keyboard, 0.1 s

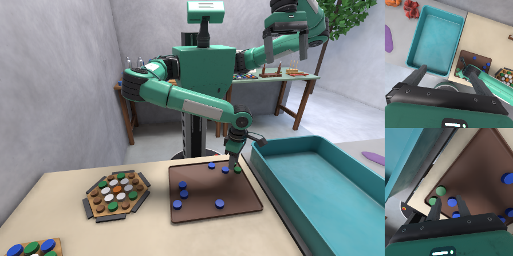R 161 475 545, -1 100 1, -52 0 -85, 38. L 289 82 576, 13 92 -36, -96 3 -27, 110. Base. Camera 1313, 0 50 87, 100 1 0

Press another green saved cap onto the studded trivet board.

R> d6 f4 w3
